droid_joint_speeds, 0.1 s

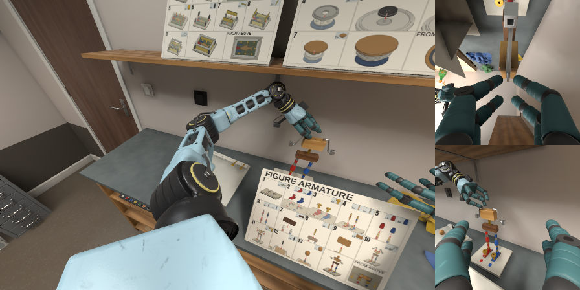R joints 68 -1 -53 42 -55 45 -166, 643 164 337, 21 98 -8, 98 -21 0, 112, tips 19 -66 131, 19 66 131, -19 66 131, -19 -66 131. L joints 46 73 -26 78 -70 67 46, 587 434 336, 63 -51 -58, 62 78 -2, 15, tips 19 16 131, 19 -15 131, -19 -14 131, -19 14 131. Torso joints 799. Base. Head 72 38. Camera 81 85 651, 23 75 -62, 95 -30 0

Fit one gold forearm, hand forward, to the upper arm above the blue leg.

[0.00, -0.01, 0.00, -0.01, 0.00, 0.01, -0.01, 0.00, 0.000, 0.000, 0.000, 0.000, 0.000, 0.000, 0.000, 0.000, 0.000, 0.000, 0.000, 0.000, 0.04, -0.01, -0.01, -0.01, -0.02, 0.03, 0.02, 0.89, 0.000, 0.000, 0.000, 0.000, 0.000, 0.000, 0.000, 0.000, 0.000, 0.000, 0.000, 0.000, 0.000, 0.000, 0.000, 0.00, 0.00, 0.00]
